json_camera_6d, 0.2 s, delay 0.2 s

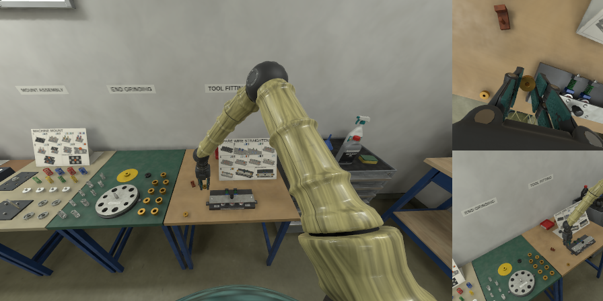R -131 211 921, -1 81 59, 100 -4 6, 27. Base. Head -17 36. Camera 1699, 0 -81 -58
{"arm": {"position": [-0.131, 0.211, 0.921], "rotation": [-0.075, -0.585, 0.808, 0.997, -0.038, 0.065], "gripper": 0.027}, "base": [0.000, 0.000, 0.000], "head": [-0.299, 0.621]}

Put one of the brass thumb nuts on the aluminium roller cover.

{"arm": {"position": [-0.093, 0.244, 0.886], "rotation": [0.177, -0.574, 0.799, 0.984, 0.104, -0.143], "gripper": 0.017}, "base": [0.000, 0.000, 0.000], "head": [-0.296, 0.621]}
